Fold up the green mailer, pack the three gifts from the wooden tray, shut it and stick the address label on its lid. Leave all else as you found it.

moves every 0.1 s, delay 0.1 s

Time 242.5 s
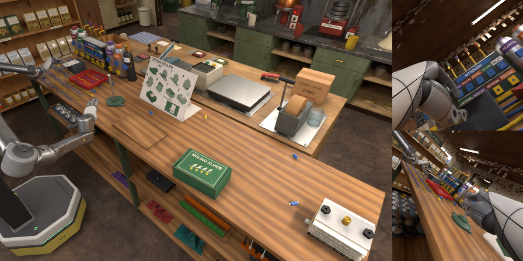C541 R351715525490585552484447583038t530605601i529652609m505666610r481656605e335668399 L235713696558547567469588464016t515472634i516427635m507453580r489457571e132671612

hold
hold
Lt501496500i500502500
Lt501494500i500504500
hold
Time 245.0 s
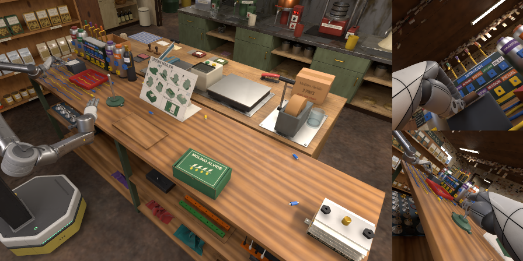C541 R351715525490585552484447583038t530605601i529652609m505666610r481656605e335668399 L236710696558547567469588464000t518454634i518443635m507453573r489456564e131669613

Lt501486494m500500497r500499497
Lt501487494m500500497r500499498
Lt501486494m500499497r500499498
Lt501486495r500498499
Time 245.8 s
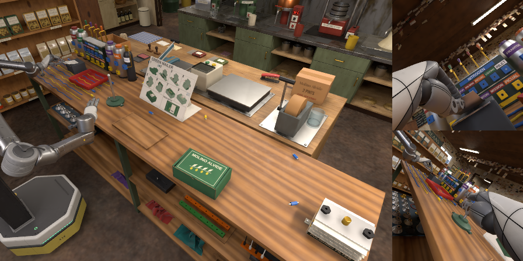C541 R351715525490585552484447583038t530605601i529652609m505666610r481656605e335668399 L233703693557547567469588464000t518454634i519443635m507452568r489453560e126663612

L486464468t500487495
L499470461500499500500t500486495
L515480457t501486494
L528489456500499500500t501486494
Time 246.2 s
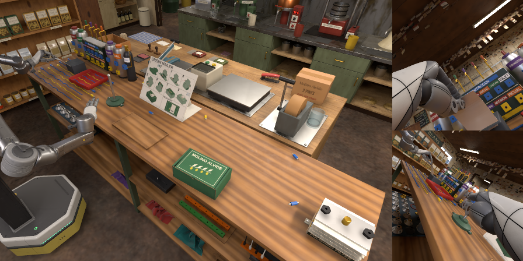C541 R350715524490585552484447583038t530605601i529652609m505666610r481656605e335668399 L230692680556547568470588464000t518454634i518443635m507452568r489453560e119652611

L535495456t501486494
L536498457500499500500t501486494
L535498457t501486494
L535497457500499500500t501486495
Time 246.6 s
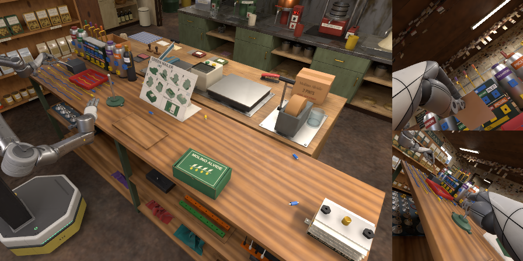C541 R351715525490585552484447583038t530605601i529652609m505666610r481656605e335668399 L247690659555547569470588463000t518455633i518443635m507452568r489453560e127661614

L535497457t501486495e531531506
L535497457500499499500t501485495e535533505
L535498457500499499500t501485494
L535498457500499500500t501486494
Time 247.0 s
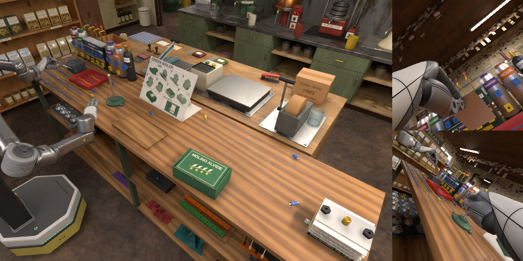C541 R351715525490585552484447583038t530605601i529652609m505666610r481656605e335668399 L262689642554547570472588463000t518454634i518443635m507452568r489453560e141675615

L535497457t500486494
L534497458500499500500t500486494
L534498458t500486495
L534498457500499500500t500486495
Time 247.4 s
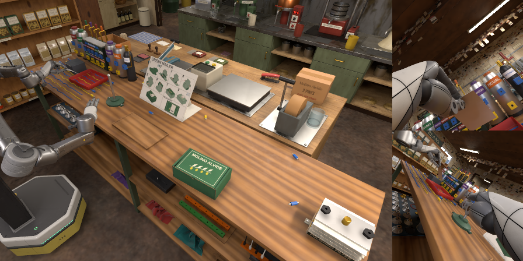C541 R351715524490585552484447583038t530605601i529652609m505666610r481656605e335668399 L276689626552547571472588462000t518454633i518443635m507452568r489453560e156687614

L534498457500499500500t500486495
L535497458500499499500t500486494
L534497458500499499500t500486494
L533498458500499500500t500486494
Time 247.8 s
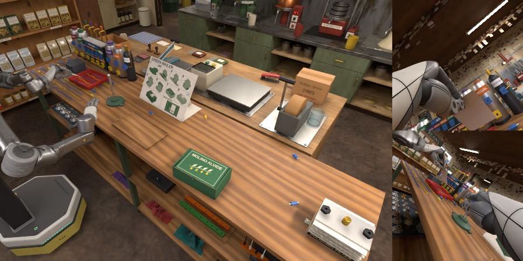C541 R351715524490585552484447583038t530605601i529652609m505666610r481656605e335668399 L291688608551547572473588462000t518454633i518443635m507452568r489453560e178700606

L529498463500499500500t500486495
L523498471t500486495
L515498481500499500500t500486495e524503488
L506499491t500486494
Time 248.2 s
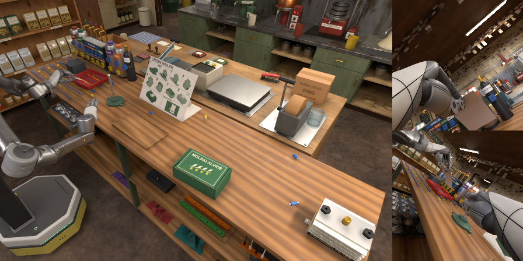C541 R351715524490585552484447583038t530605601i529652609m505666610r481656605e335668399 L304687594550547573473588461000t518455634i518443635m507452568r489453560e196708596

Lt500486494
Lt500486494
Lt500486495
L498499500t500486495
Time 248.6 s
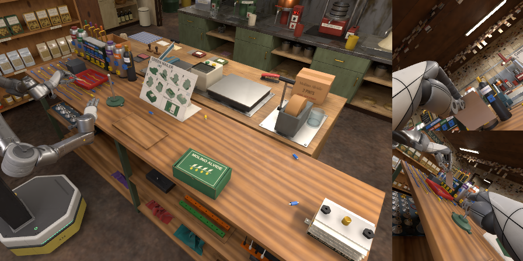C541 R351715525490585552484447583038t530605601i529652609m505666610r481656605e335668399 L304687593549547573473588461000t518455633i518443635m507452568r489453560e200707595

Lt500486495
L497499501t500486494
Lt500486494
Lt500486494
Lt500486495
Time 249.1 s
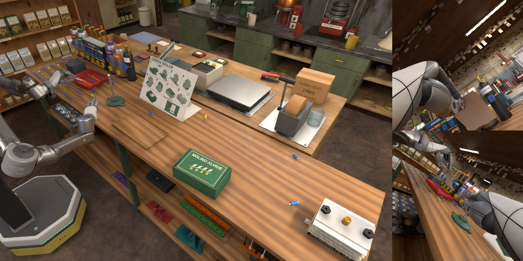C541 R351715524490585552484447583038t530605601i529652609m505666610r481656605e335668399 L304687593549547573473588461000t518455633i518443635m507452568r489453560e199707595

Lt500486495
Lt500486495
Lt500486494 B500498500
Lt500486494 B500494500
Lt500486494 B500489500
Lt500486495 B499484500
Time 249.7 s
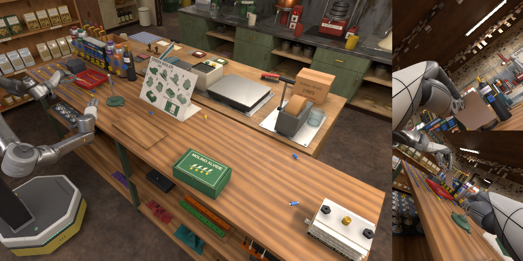C541 R352715523490585552484447583038t530605601i529652609m505666610r481656605e336668398 L306687592549547573474588461000t518455633i518444635m507452568r489453560e201707593

Lt500486495 B499480500
Lt500486495 B499476500
Lt500486494 B499472499
Lt500486494 B499468499
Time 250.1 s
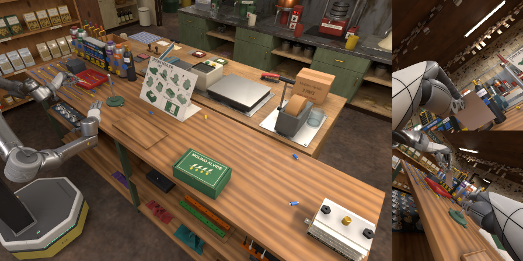C541 R359715517490585552484447583038t530605601i529652609m505666610r481656605e341668393 L312687586549547573473588461000t518455633i518443635m507452568r489453560e206707589

Lt500486494 B499463500
Lt500486495 B498459500
Lt500486495 B498456500
Lt500486495 B498453499
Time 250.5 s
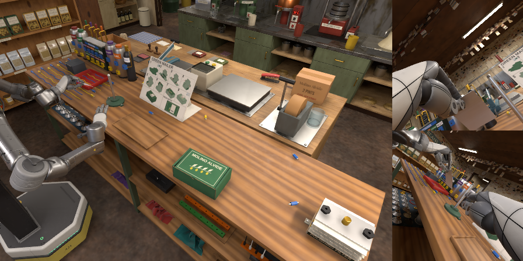C541 R371715506490585552484447583038t530605601i529652609m505666610r481656605e352668383 L324687576550547573473588461000t518455633i518444635m507452568r489453560e217707579

Lt500486494 B498449499
Lt500486494 B498446500
Lt500486494 B498443500
Lt500486495 B498441499
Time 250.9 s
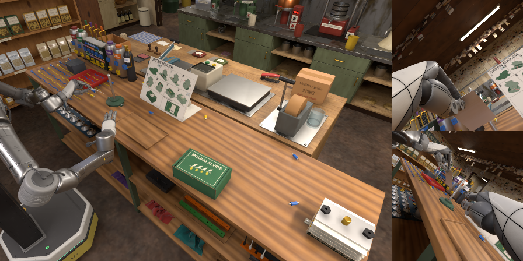C541 R387715492490585552484447583038t530605601i529652609m505666610r481656605e368668368 L340687561550547573473588461000t518455633i518444635m507452568r489453560e233707564

Lt500486495 B498438499
Lt500486495 B498436500
Lt500486495 B498433500
Lt500486494 B497432499
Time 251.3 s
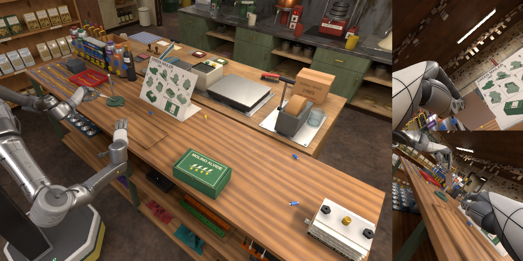C541 R409715471490585552484447583038t530605601i529652609m505666610r481656605e393668346 L363687540550547573473588461000t518455633i518444635m507452568r489453560e258707542

Lt500486494 B497431499
Lt500486494 B497430499
Lt499486495 B498429499
Lt499486495 B498428499
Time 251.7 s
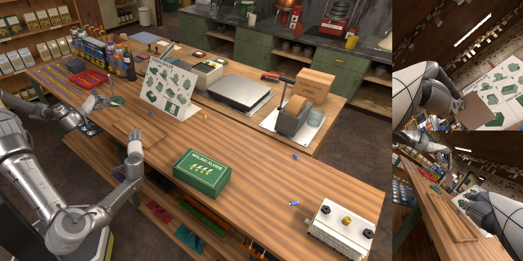C541 R431715450490585552485447583038t530605601i529652609m505666610r481656605e414668325 L385687520550547573473588461000t518455633i518444635m507452568r489453560e280707522

Lt499486495 B498428500
Lt499486494 B497428500
Lt499486494 B497429499
Lt499486494 B497429499
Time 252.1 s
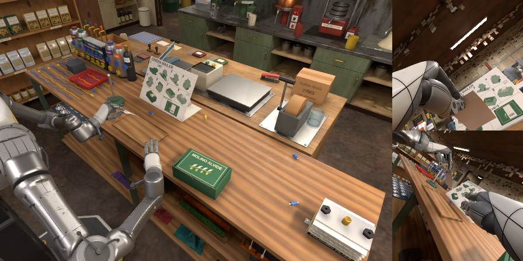C541 R451715433490585552485447583038t530605601i529652609m505666610r481656605e431668310 L405687502550547573473588461000t518455633i518444635m507452568r489453560e297707507

Lt499486495 B497429499
Lt499486495 B497431499
Lt499486495 B498433499
Lt499486494 B498435500
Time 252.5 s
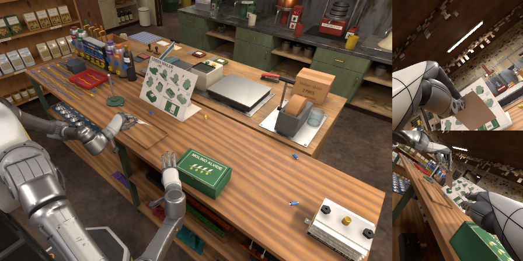C541 R476715409490585552485447583038t530605601i529652609m505666610r481656605e458668285 L430687479550547573473588461000t518455633i518444635m507452568r489453560e325707482

Lt499486494 B498437500
Lt499486495 B498439500
Lt499486495 B498442499
Lt499486495 B498444499
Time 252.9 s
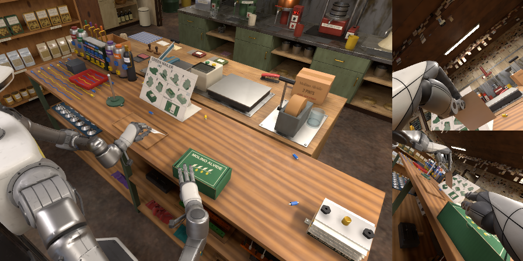C541 R495715392491585552485447583038t530605601i529652609m505666610r481656605e477668267 L449687461550547572473588461000t518455634i518444635m507452568r489453560e344707464

Lt499486494i503516493 B498447499
Lt499486494 B498450500
Lt499486495 B498454500
Lt499486495 B498457499
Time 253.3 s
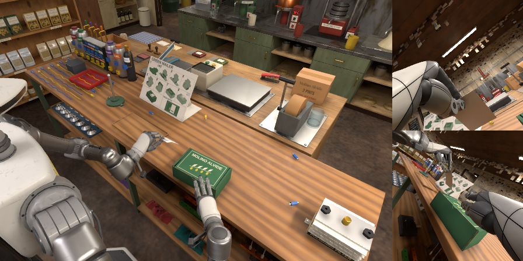C541 R509715379490585552485447583038t530605601i529652609m505666610r481656605e489668256 L463687448550547572473588461000t518455633i518444635m507452568r489453560e356707453

Lt499486495 B499461499
Lt499486494 B499465500
Lt499486494 B499470500
Lt499486495 B499474500
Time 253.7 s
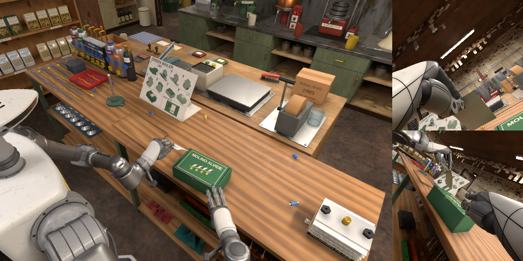C541 R522715367491585552485447583038t530605601i529652609m505666610r481656605e504668242 L476687436550547572473588461000t518455633i518444635m507452568r489453560e371707439

Lt499486495 B499478500
Lt499486495 B499482500
Lt499486494 B499486500
Lt499486494 B500491500
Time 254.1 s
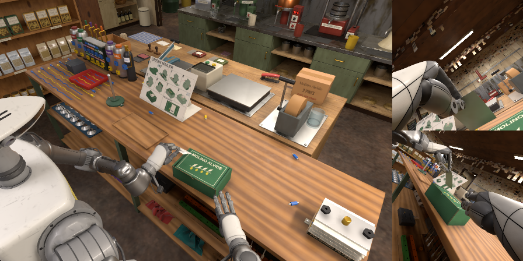C541 R528715361491585552485447583038t530605601i529652609m505666610r481656605e510668236 L482687431550547572473588461000t518455634i518444635m507452568r489453560e377707434

Lt499486495
Lt499486495
Lt499486495
Lt499486494
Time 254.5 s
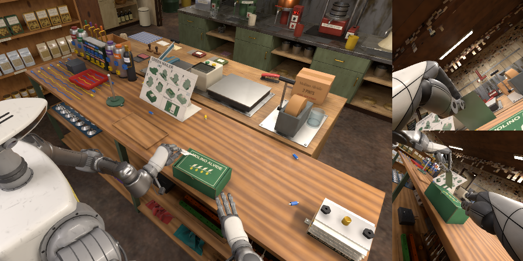C541 R528715361491585552485447583038t530605601i529652609m505666610r481656605e510668236 L483687430550547572473588461000t518455634i518444635m507452568r489453560e378707433

Lt499486494
Lt499486495
Lt499486495
Lt499486495
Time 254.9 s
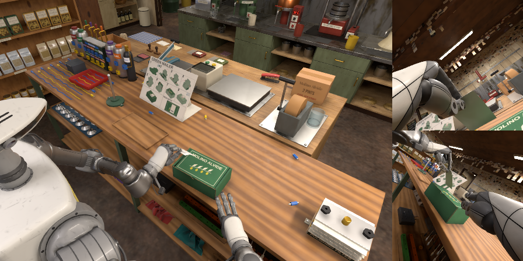C541 R528715360491585552485447583038t530605601i529652609m505666610r481656605e510668236 L483687430550547572473588461000t518455634i518444635m507452568r489453560e378707433

Lt499486494
Lt499486494
Lt499486495
R500498502499499500500 L502499500t499486495
R502495510496498498500 L514499502t499486495
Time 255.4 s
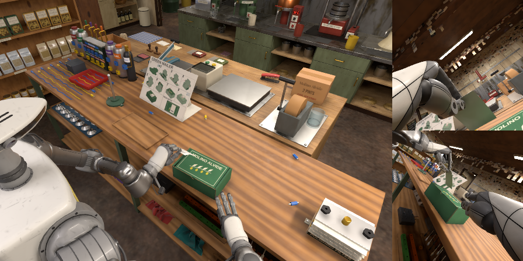C541 R528715361491585552485447583038t530605601i529652609m505666610r481656605e510668236 L483687430550547572473588461000t518455633i518444635m507452568r489453560e378707433

R506492519492496497500 L527500503500499500500t499486494
R510488527488494496500 L538502500t499486494
R512485531486493495500 L543503495t499486495
R513484533485493494500 L541505487500500499500t499486495
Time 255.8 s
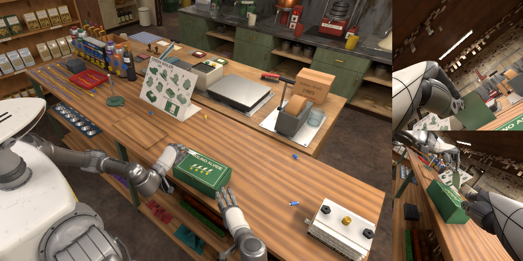C541 R532712369492591540477459588038t530605601i529652609m505666610r481656605e527653250 L496688431549547573473588461000t518455633i518444635m507452568r489453560e390706429

R513483533484493494500 L533508482t499486495
R512483533484493494500 L522512482t499486495e522498484
R512483534485493494500 L512515485t499486495
R512483535485492495500 L502518489t499486494
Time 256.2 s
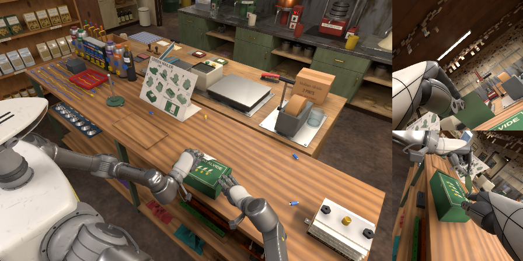C541 R537708380496598520467480592038t530605601i529652609m505666610r481656605e537643266 L508692425549547573474588461000t518455634i518444635m507452568r489453560e399705423

R512484535484492495500 L495520491t499486494
R511484535485493494500 L492520491t499486494
R510485532486494494500 L493518491t499486495
R508487525489494495500 L493518492t499486495
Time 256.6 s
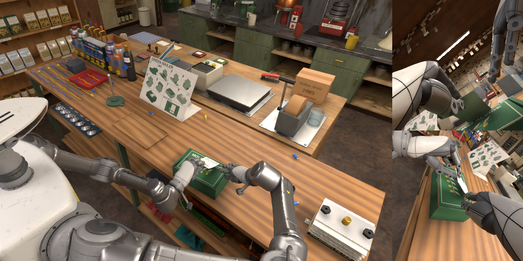C541 R543701396504600495455506589038t530605601i529652609m505666610r481656605e544637297 L508701421550547573474588461000t518455633i518444635m507452568r489453560e398709418

R503492519492496496500 L494515493t499486495
R492500515496498498500 L496508495t499486495
R480506515 L498502498t499486494
R469511518500499500500 Lt499486494
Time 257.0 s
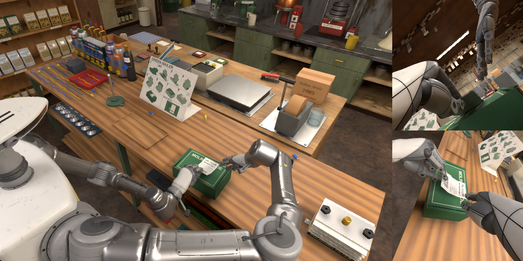C541 R543700403508598485451517585038t530605601i529652609m505666610r481656605e544636308 L506706418550547573474588461000t518455634i518444635m507452568r489453560e396711417

R465515520 Lt499486494
R470518517 Lt499486495
R479520511 Lt499486495
R489519505 Lt499486495
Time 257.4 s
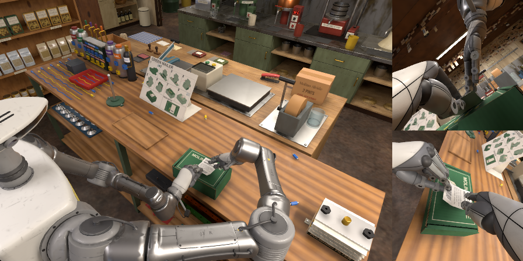C541 R531707411508598484450518585038t530605601i529652609m505666610r481656605e543639316 L506706418550547573474588461000t518455633i518444635m507452568r489453560e396711417

R495519501 Lt499486495
R498518500m500501499 Lt499486495
R499518499i500503496 Lt499486494
R498515499i500502496m500499501 Lt499485494
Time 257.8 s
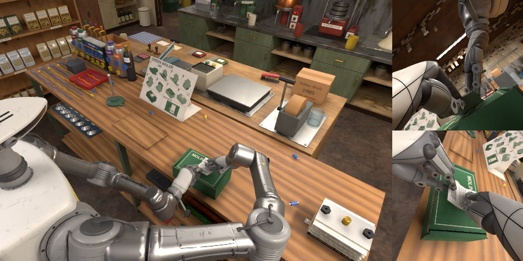C541 R530713412507599487450515586040t530605601i529653608m505669607r481656605e543643315 L506706418550547573474588461000t518455634i518444635m507452568r489453560e396710417

R498511500i500502497m499497504 Lt499485494
R498509500494499497500m499496505 Lt499486494
Ri500501497m499495506 Lt499486494
Rt500499501i500501497m499494508r500499501 Lt499491497i502510496
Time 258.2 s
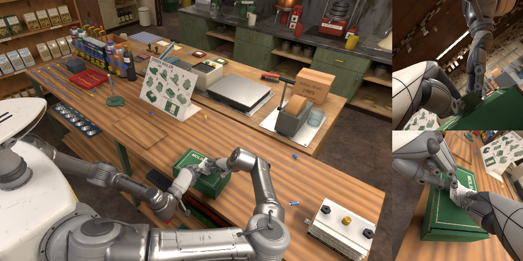C541 R530714412506599491450511586041t531605600i529654606m505671604r481657604e543645314 L506707418550547573474588461000t518455634i518444635m507452568r489453560e396710417

Ri500501496m499493508 Lt500498499i501502499
Rm498492509r500499501 Lt500501500i500499500
Rt500498502i501499498m498491510r500499502
Li499499500
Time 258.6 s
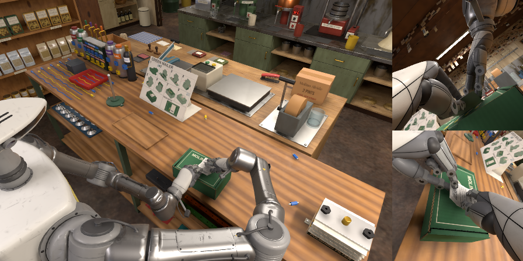C541 R530715412506599491450511586041t531605600i528655603m505671604r481657604e543645314 L506706418550547573474588461000t517457634i519443635m507452568r489453560e396710417

Ri500501501m498491511 Lt500500499i499498500
Rt500499501m498490511r501499501 Lt499503500i499496500
Ri500500502m498489512 Lt499508500i499492500m500500502r500502504
Ri500499502 Lt498513500i499489501m500501508r500501506
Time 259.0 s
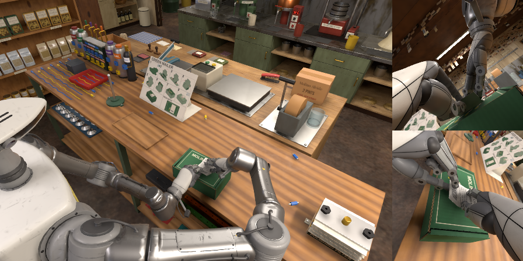C541 R529714412506599491450511586042t530604601i529656603m505670604r481656605e543645314 L506706418550547573474588461000t517460634i518440635m507452568r489453561e396710417

Rm498488513 Lt498514500i499489501m500500506r500501506
Rm498487514 Lt498512499m500500503r500501506
Ri500501499m498487515 Lm500500502
Rt500501500m498486515 Lt499508500m500500502r500501503
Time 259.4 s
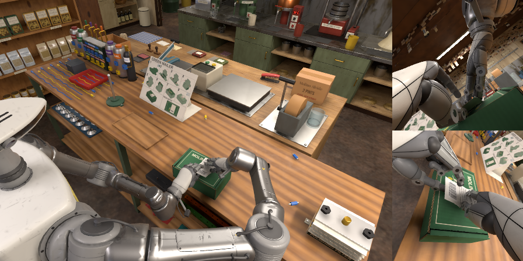C541 R529714412506599491450511586042t530604601i529656604m505669605r481656605e543645314 L506706418550546573474589461014t515471634i517429636m507452575r489455568e396710417

Ri500500499 Lm500500502
Ri500500499m498485516 L498501500499500502500m500500502r500501501
Ri500499501m498485516 L500500501495498506500m500500502
Rm498484517 L502498503491497509500t499508501m500500502e511496498
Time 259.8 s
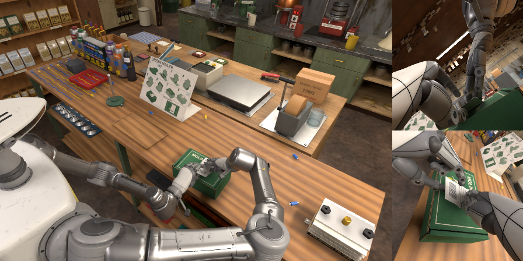C541 R529714412506599491450511586041t530605601i529656603m505669606r481656605e543645314 L506706419549548573473588461015t515471633i516428636m507452577r489456571e397710417

Rm498483518 L504497505488497511500m500500502
Rm498482518 L504497505488497512500t499504501
Rm498481520 L504497505488496512500t500502502m499500502
Rm498480520r501500500 L503497504489496512500t500500501
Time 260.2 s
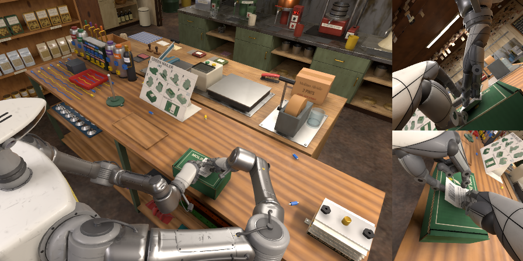C541 R529714412506599491450510586041t530605601i529655604m504669606r481656606e543645314 L508706420538565566463576447020t514476634i516428636m507453579r489457571e401709415

Rm499479520 L501498502489496513500t500499501e518491495
Rm499478521 L500499501489497513500t501498500e520485502
L500499500489497513500t501498500e522480508
Rr499500500 L499498498490497513500t500498500e522479509
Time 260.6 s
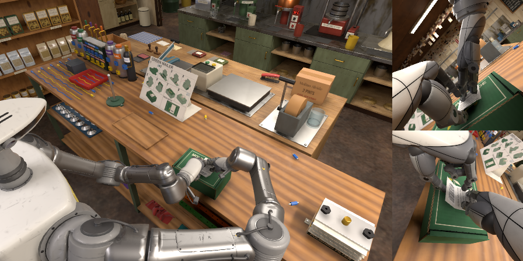C541 R529714413506599492449510586041t530605601i529655604m505668608r482656606e543645314 L508706420519582554453556432018t514474635i517428636m506453580r489457571e411702415

L497497495491498511500t500499500e519480509
L495496492493498508500e515483509
L494497492495499504500t500499500e510488507
L494499493497500502500e505493505
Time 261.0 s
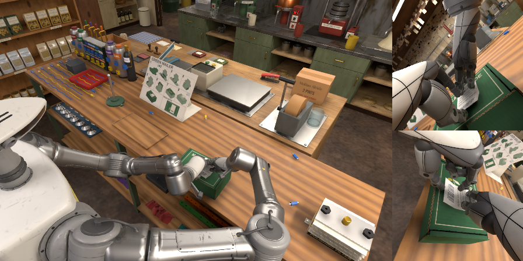C541 R529714412506600492449510586041t530605601i529655604m504668608r481656606e543645314 L507706418506589546449542425016t515472635i517428636m506453581r489457571e416697418

Rm499478520
Lt500500499
Rm499477520
R500510497m500476521 L499499500
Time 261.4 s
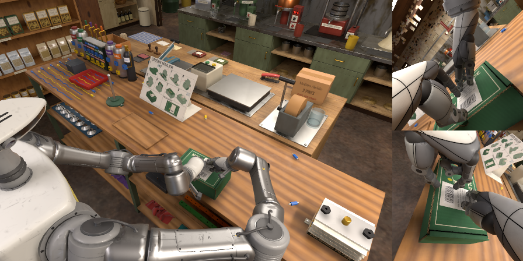C541 R529714413506600492449510586040t530605601i529655604m504667608r481656606e543645314 L505705416505590544448540424015t515471634i517428636m506453581r489457571e417695420

Rm500476521 L498500499500500499500
Rm500475521 L493501495502501496500e491512493
L488503490504503492500e480523489
L482504485506504488500e471529488
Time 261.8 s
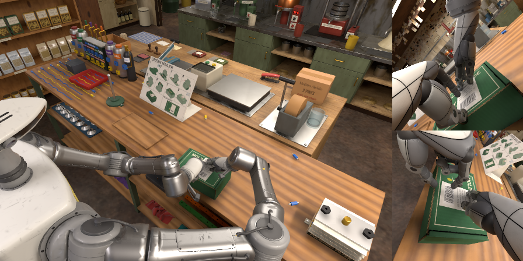C541 R529714413506600492449510586040t530605601i529655604m505666609r481656606e543645314 L503706414511588546449544426015t515472634i517428636m506453581r489457571e413700417

Rm499475521 L478505483507505485500e465531488
L478507484508505484500e461530487
L479512487509504484500e460526489
Rm500475521 L482520494511503486500e463519498
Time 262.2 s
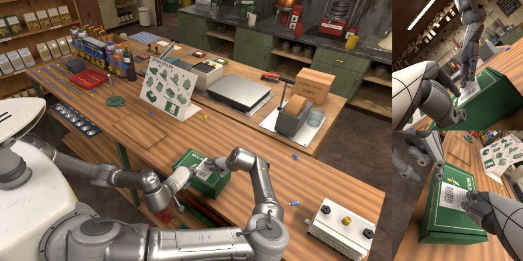C541 R529714413506600492449510586040t530605601i529655604m504666609r481656606e543645314 L495708407532578554457563435015t515472634i517428636m506453581r489457571e397712412

L485527500513502488500
L488531506514501489500
R500509495m500474522 L492530509513501490500
R498506490492497497500 L497524510509500494500
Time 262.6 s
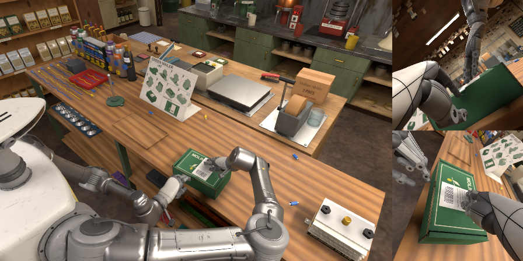C541 R529714413506600492449510586040t530605601i529655604m504666609r481656606e543645314 L491720409545560566467580450015t515472634i517428636m506453581r489457571e386716414

R495504485492495497500 L501515509505500497500
R492505480492494497500m504474522 L501507506
R491506477493494497500m505476520
R489507477493493497500 Li499498500
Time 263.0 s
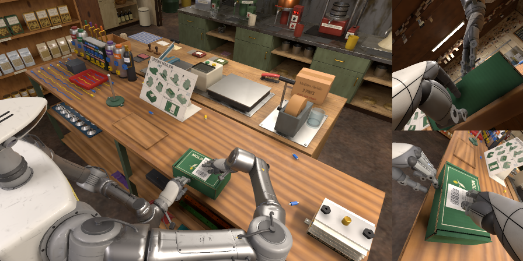C541 R527713408507599492445511583038t530605601i529655604m496663612r481656606e543644311 L492724412547555569469583454015t515472634i517429635m506453581r489457571e384716414

R489508478493492497500m508479518
R489509478493492498500m511480517 Li499498500
R489509478493492498500m513480517
R489509478493492498500m514480517 Li499497500
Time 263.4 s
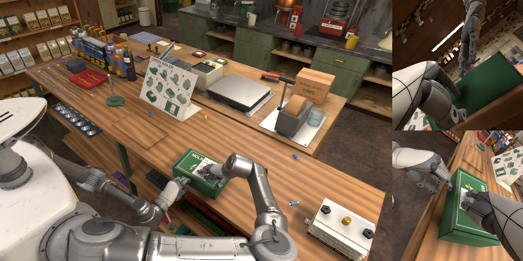C541 R523713400509599493438511578038t530605601i529655604m494662614r480656606e544643303 L492724412546556569469583454015t515472634i516429635m506453581r489457571e384716414

R490509480493492497500m515481516
Rm516481516
Rm517482515 Li499497501
R497508495m518482515
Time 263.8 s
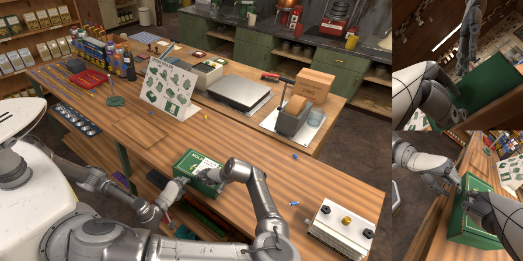C541 R521713396509599493435511576038t530605601i529655604m496662613r481656606e544643300 L491724412546556569469583454015t515472634i516428635m506452581r489457571e384716414

R497508494493496498500m518482515
Rm518483514
Rm518483513 Li499496500
R497504496m519484513
